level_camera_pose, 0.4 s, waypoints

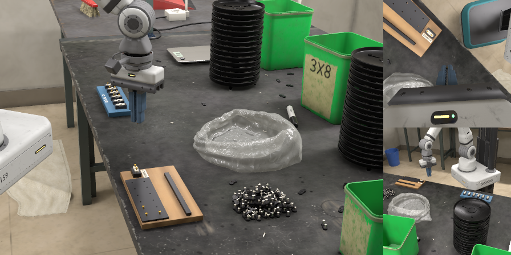R -106 516 1178, 0 100 0, -91 0 42, 4. Camera 1385, 1 42 91, 100 -3 0
R473629544500600500409500542004

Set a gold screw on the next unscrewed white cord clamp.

R466629575499600500404499470005
